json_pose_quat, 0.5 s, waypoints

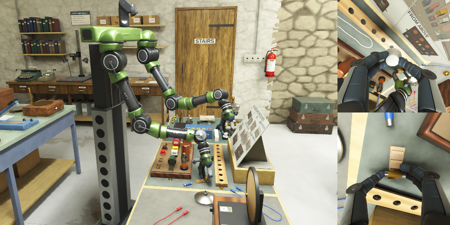R 590 -163 23, 0 0 -100, -65 76 0, 36, tips 0 -27 144, 12 21 145, -12 32 147. L 672 43 229, 0 0 -100, 77 -64 0, 18, tips 0 17 143, 12 -18 145, -12 -18 145. Base. Camera 845 -1455 801, -33 90 -29, 94 34 -1
{"right": {"position": [0.590, -0.163, 0.023], "rotation": [0.001, -0.349, 0.937, -0.001], "gripper": 0.036, "thumb": [0.000, -0.027, 0.144], "index": [0.012, 0.021, 0.145], "middle": [-0.012, 0.032, 0.147]}, "left": {"position": [0.672, 0.043, 0.229], "rotation": [0.002, -0.905, -0.426, 0.000], "gripper": 0.018, "thumb": [0.000, 0.017, 0.143], "index": [0.012, -0.018, 0.145], "middle": [-0.012, -0.018, 0.145]}, "base": [0.000, 0.000, 0.000]}

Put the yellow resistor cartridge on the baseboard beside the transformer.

{"right": {"position": [0.571, -0.163, 0.129], "rotation": [0.000, -0.328, 0.945, 0.000], "gripper": 0.020, "thumb": [0.000, -0.016, 0.142], "index": [0.012, 0.018, 0.145], "middle": [-0.012, 0.017, 0.144]}, "left": {"position": [0.671, 0.043, 0.230], "gripper": 0.003, "thumb": [0.000, -0.006, 0.133], "index": [0.012, 0.004, 0.136], "middle": [-0.012, 0.003, 0.136]}}
